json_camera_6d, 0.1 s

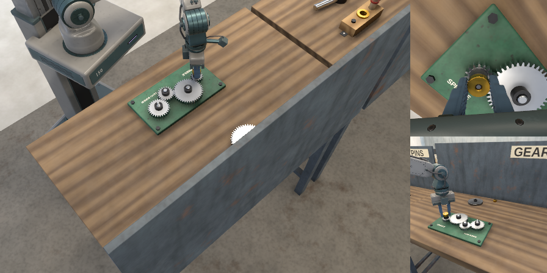R -29 -228 1393, 0 51 86, 6 86 -51, 29. Camera 1132, 0 -52 -85
{"arm": {"position": [-0.029, -0.228, 1.393], "rotation": [0.998, -0.053, 0.034, 0.063, 0.856, -0.514], "gripper": 0.029}}

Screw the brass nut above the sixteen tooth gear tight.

{"arm": {"position": [-0.030, -0.227, 1.393], "rotation": [0.980, 0.170, -0.099, -0.197, 0.844, -0.498], "gripper": 0.000}}
